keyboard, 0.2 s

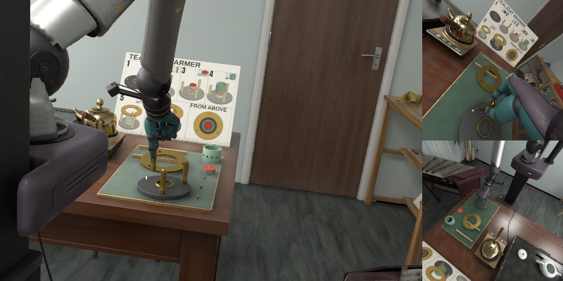R -102 389 1174, 1 100 5, 14 -5 99, 3, tips 15 33 125, 16 57 126, 6 45 63, -10 43 56, -22 42 50. Camera 1271, 3 28 96, 99 -11 0

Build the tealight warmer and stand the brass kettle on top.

> a5 f3 s2 q1 j1 x3
